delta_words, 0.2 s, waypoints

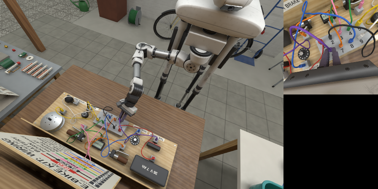R -62 767 325, -37 82 -44, -78 -2 63, 11. Base. Camera 1658, 7 83 56, 100 -9 0

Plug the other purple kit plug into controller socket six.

R right 1 down 6 near 1 tipaway 0 close 11 B500500500
